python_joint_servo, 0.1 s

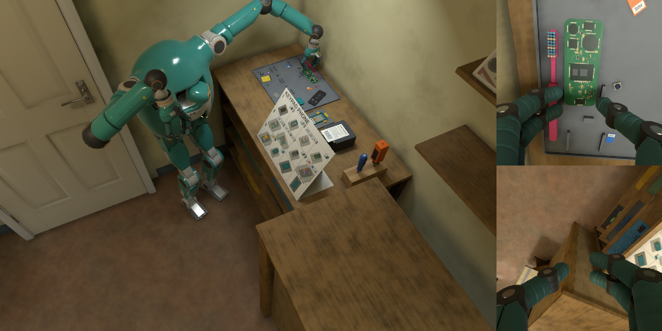R joints 103 79 -41 111 109 -113 -42, 391 -256 1236, 26 2 -97, -23 97 -4, 22, tips 0 -20 145, 12 19 146, -12 19 147. L joints 21 106 -48 73 -65 65 -135, 268 710 879, -9 4 -99, -34 -94 0, 37, tips 0 27 146, 12 -26 147, -12 -26 147. Torso joints 474. Base. Camera 1195 -707 2275, -42 40 -82, 73 69 -3
right.servo_j([1.790, 1.386, -0.714, 1.935, 1.909, -1.977, -0.729])
right.gripper.move(0.022)
right.move_thumb(0.000, -0.020, 0.145)
right.move_index(0.012, 0.019, 0.146)
right.move_middle(-0.012, 0.019, 0.147)
left.servo_j([0.370, 1.856, -0.835, 1.267, -1.131, 1.142, -2.362])
left.gripper.move(0.037)
left.move_thumb(0.000, 0.027, 0.146)
left.move_index(0.012, -0.026, 0.147)
left.move_middle(-0.012, -0.026, 0.147)
torso.move(0.474)
base.move(0.000, 0.000, 0.000)

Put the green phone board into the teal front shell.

right.move_thumb(0.000, -0.020, 0.146)
left.servo_j([0.372, 1.851, -0.834, 1.267, -1.137, 1.142, -2.358])
left.move_index(0.012, -0.026, 0.146)
